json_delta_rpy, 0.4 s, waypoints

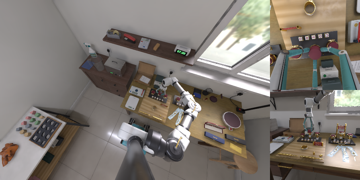R 615 -108 131, 0 0 -100, 60 80 0, 43, tips 0 -28 198, 24 14 199, -23 14 199. Base. Camera 33 17 1259, 39 17 -91, 38 -92 0

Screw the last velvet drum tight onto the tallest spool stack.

{"arm": {"position": {"x": -0.2, "y": -0.4, "z": -1.3}, "rotation": {"roll": 0.1, "pitch": 0.1, "yaw": 13.1}, "grip": 0.27, "thumb": {"thumb_x": 0.0, "thumb_y": -2.8, "thumb_z": 0.0}, "index": {"index_x": 1.5, "index_y": 1.0, "index_z": 0.0}, "middle": {"middle_x": -1.1, "middle_y": 1.1, "middle_z": -0.1}}}
